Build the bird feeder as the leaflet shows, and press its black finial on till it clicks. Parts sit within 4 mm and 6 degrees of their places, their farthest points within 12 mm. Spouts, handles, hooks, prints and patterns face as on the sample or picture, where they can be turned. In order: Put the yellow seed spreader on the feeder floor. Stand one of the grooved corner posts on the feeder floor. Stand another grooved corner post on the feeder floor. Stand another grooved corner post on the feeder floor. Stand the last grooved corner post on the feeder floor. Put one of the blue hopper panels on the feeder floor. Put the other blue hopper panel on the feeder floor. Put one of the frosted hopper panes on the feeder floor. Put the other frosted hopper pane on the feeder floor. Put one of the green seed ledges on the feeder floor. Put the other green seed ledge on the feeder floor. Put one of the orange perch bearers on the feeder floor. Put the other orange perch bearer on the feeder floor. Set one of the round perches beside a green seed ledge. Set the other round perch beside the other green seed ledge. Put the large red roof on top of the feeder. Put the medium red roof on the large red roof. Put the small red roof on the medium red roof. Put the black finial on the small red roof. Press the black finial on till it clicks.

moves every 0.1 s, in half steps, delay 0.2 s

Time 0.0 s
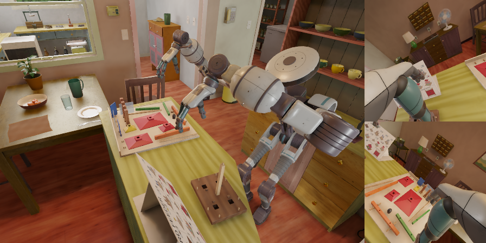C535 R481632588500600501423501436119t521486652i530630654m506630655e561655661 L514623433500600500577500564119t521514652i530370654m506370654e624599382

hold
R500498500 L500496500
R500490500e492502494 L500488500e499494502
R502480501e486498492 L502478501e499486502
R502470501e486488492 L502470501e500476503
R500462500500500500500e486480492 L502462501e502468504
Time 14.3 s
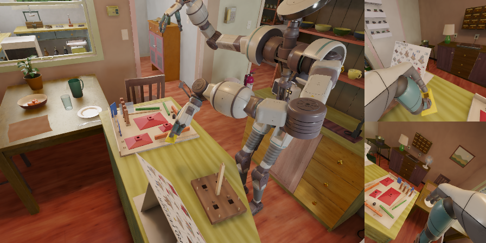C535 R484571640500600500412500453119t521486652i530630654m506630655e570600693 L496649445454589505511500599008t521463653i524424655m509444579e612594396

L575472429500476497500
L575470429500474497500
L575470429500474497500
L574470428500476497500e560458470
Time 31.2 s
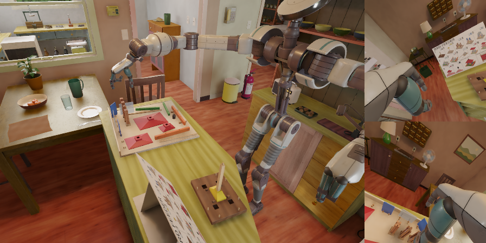C535 R409644544496600500405496468055t522504654i522604655m509555593e517590634 L602616337500600500577500563015t521467653i523417655m508446593e731581389

R502592501t500509500i500489500e502536497
R502578501t500509499i501489500e502530497
R502562501t500509499i501489500
R498540499t499510500i500495500
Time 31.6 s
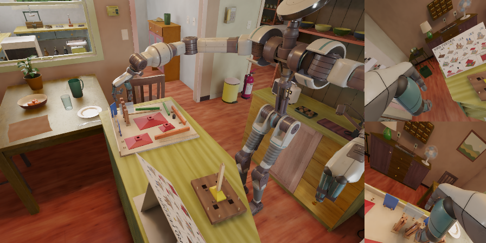C535 R409661544496600499405496468039t522514654i522592655m509555593e517598633 L602616338500600500577500563015t521467653i523417655m508446593e731581389

R498520499t499510500i500495500
Rt500510500
Rt500506500i500499500
Rt501505499i501492498m500500499
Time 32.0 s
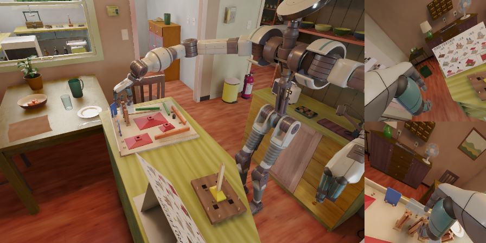C535 R408666544495600499405495468021t521527653i523584655m509555593e517600632 L602616338500600500577500563015t521467653i523417655m508446593e731581389

Rt500499500i500499500m500499500
Rt500502500m500499500
Rt500503501m500500501
R502500501t500503500i500498500
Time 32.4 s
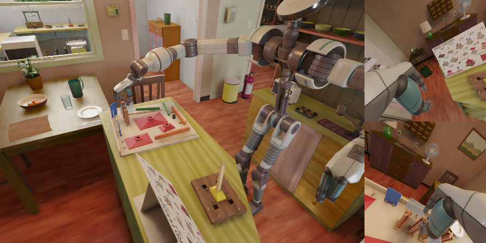C535 R408666544495600499405495468018t521529653i523582655m509554593e517600632 L602616338500600500577500563015t521467653i523417655m508446593e731581389

R500506507500502500500t501510498i502490498m500500497
R499514514t500501500i500501500m500500499
R499522514
R500526510m500500502
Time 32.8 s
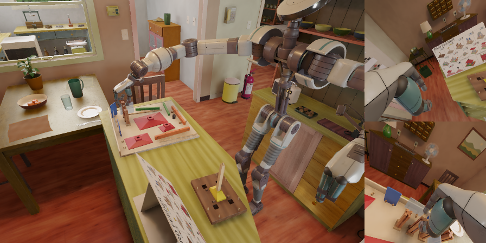C535 R408668545495600499405495469009t522536652i524577654m509554591e518600633 L602616338500600500577500563015t521467653i523417655m508446593e731581389

R499526504
R499522502
R500512500
R500504500
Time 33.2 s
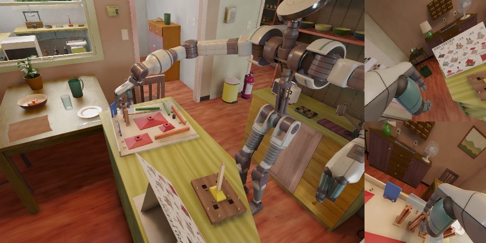C535 R408674547495600499405495469015t522533653i523583655m509554593e518603633 L602616338500600500577500563015t521467653i523417655m508446593e731581389

R500500500
hold
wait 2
Rt500504500i500497500
Rt500506500i500496500
